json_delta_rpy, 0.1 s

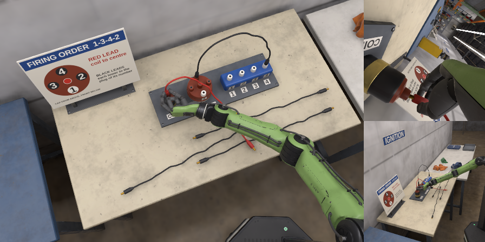R 579 -668 141, 59 -81 -5, 81 59 0, 10, tips 13 34 124, 24 58 125, 6 60 124, -10 43 56. Base. Camera 509 -193 1242, 1 -32 -95, -100 -2 0

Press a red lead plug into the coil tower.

{"arm": {"position": {"x": -0.8, "y": -0.2, "z": -0.1}, "grip": 0.00}}
